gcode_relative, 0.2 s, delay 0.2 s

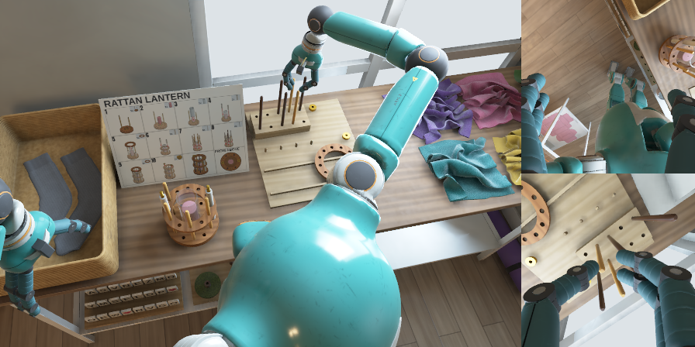R 381 -528 248, 10 14 -99, 94 32 14, 18, tips 0 -18 146, 12 17 147, -12 17 147. L 327 273 496, 0 -1 -100, 27 -96 1, 126, tips 0 75 145, 12 -74 147, -12 -74 147. Base. Camera -57 245 1162, 30 -42 -85, -78 -63 4

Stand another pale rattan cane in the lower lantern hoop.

T1 G91 G1 X0.4 Y-2.6 Z-2.3
